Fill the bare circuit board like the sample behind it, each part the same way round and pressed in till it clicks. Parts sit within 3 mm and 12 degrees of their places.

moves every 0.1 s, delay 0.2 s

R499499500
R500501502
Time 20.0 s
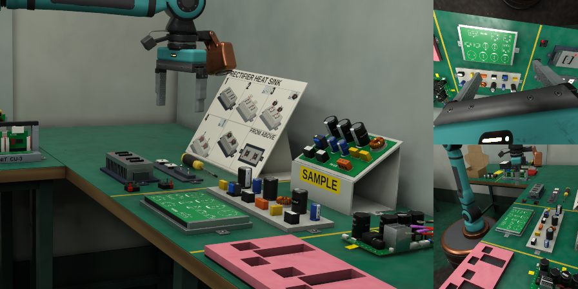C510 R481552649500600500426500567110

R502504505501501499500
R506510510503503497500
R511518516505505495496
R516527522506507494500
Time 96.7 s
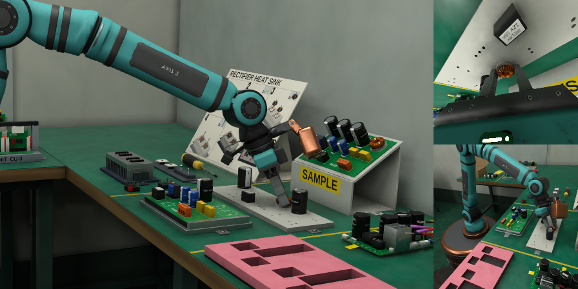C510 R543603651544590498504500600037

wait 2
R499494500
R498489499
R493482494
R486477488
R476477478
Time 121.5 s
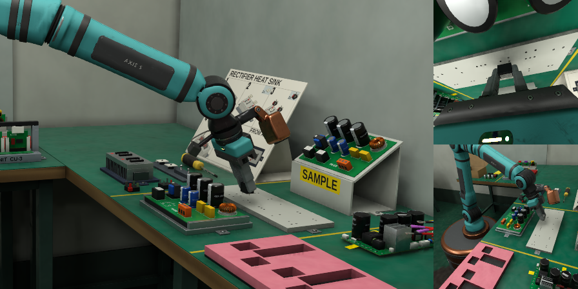C510 R522596657537591520453500588028

R447474472
R443486469
R440497467
R440503468
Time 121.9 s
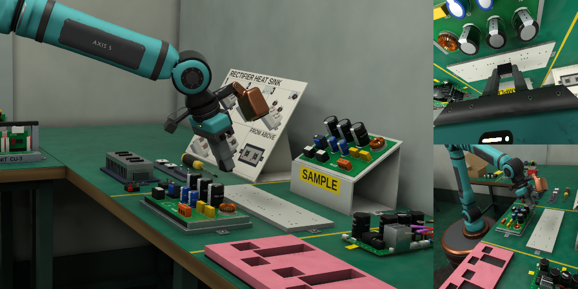C510 R507583649538590520453500588028

R444511470
R450520474
R462527479
R473530486
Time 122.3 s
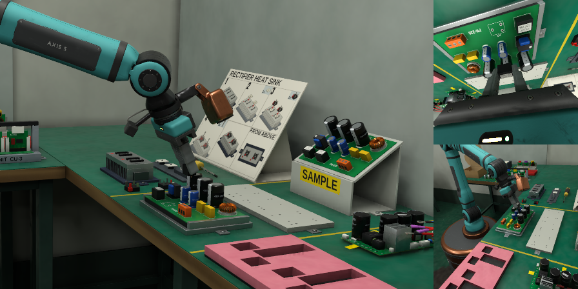C510 R487585638538590520453500588028

R485527492
R493521496
R497511498
hold
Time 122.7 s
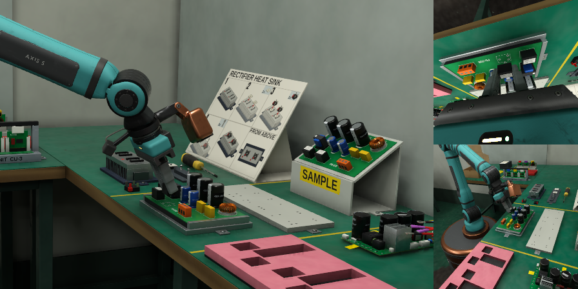C510 R478595633537591520453500588028

R499500500
hold
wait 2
R499500500
R499502500
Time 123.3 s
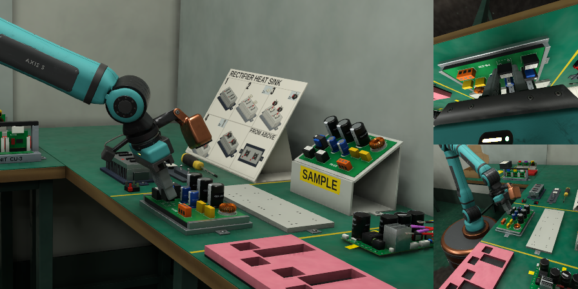C510 R478598633537591520453500588028

R499504500
R500505500
R500507500
R500510500
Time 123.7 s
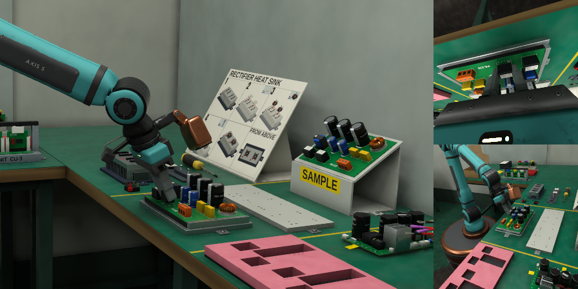C510 R478599633537591520453500588028

R500512500
R501516501
R501517501
hold
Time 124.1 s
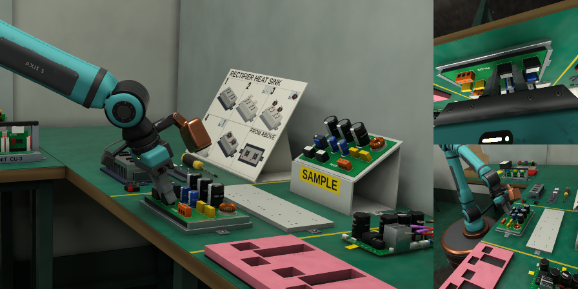C510 R478600633539590520453500588028

hold
R500508500
R499502500
R499500500
R499500500500500501510
hold
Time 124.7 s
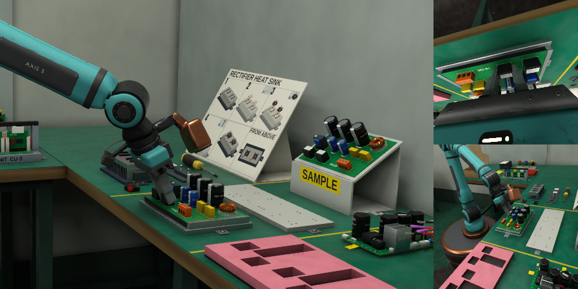C510 R478600633538590520453500588028

R499499500
hold
hold
hold
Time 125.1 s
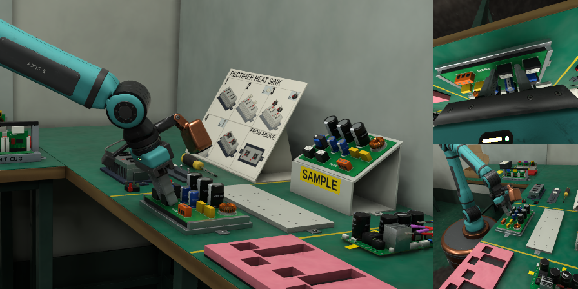C510 R478600633537591520453500588038

hold
R499494499
R498487499
R495476499
R491466499
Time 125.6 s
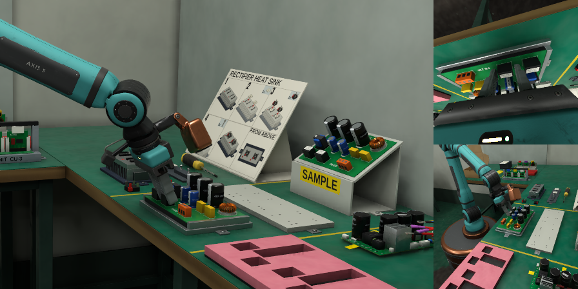C510 R478600633537591520453500588038

R487456498499500501500
R483451497499500501503
R480447497499500502500
R477447497499500502505
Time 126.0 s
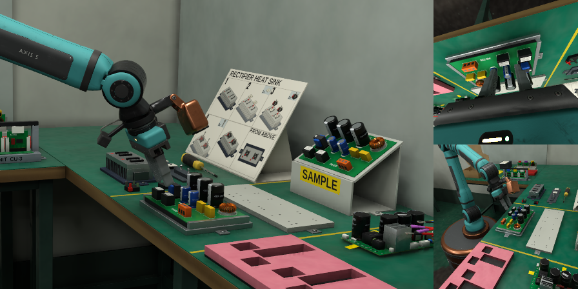C510 R475588632537591519453500588038

R476450496
R476454496499500501507
R478463497499500501500
R481473497499500502507
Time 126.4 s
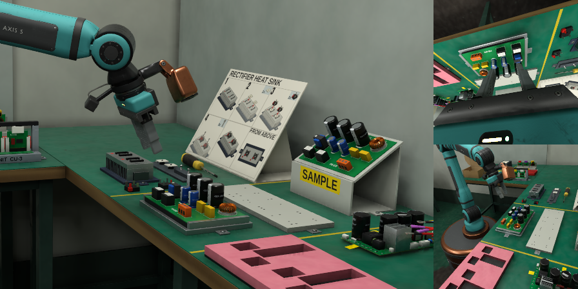C510 R468570631535592518453500588053

R486485498
R489493498
hold
hold
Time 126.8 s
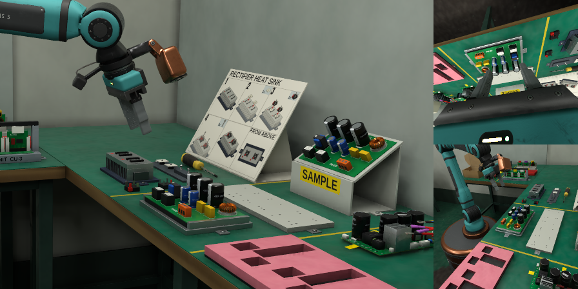C510 R462562631533593517453500588060

R499499499
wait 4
R499500499
hold
hold
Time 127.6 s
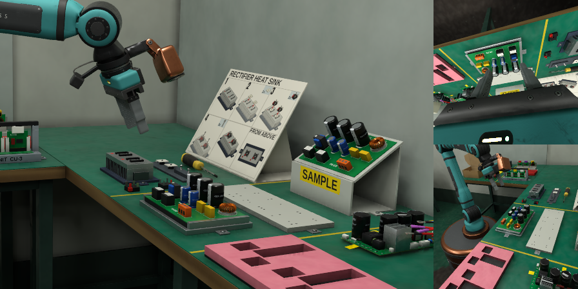C510 R461562630533593517453500588060

R500499499
hold
hold
R499499499
hold
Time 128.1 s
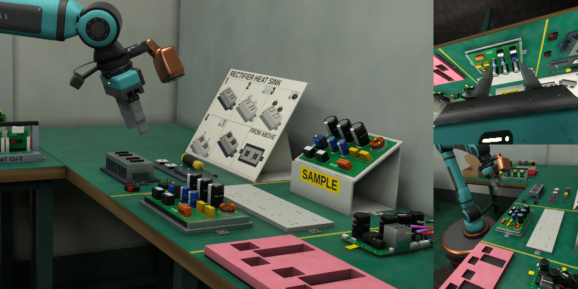C510 R461562630533593517453500588060

hold
hold
hold
hold
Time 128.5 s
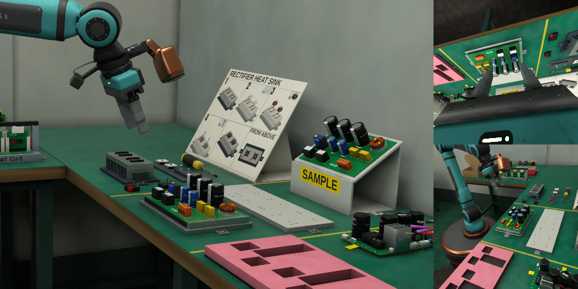C510 R461562630533593517453500588060

hold
hold
hold
hold
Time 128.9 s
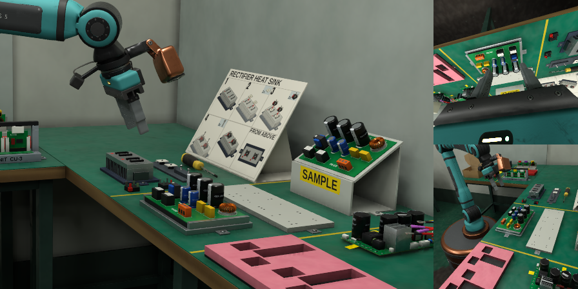C510 R461562630533593517453500588060

done
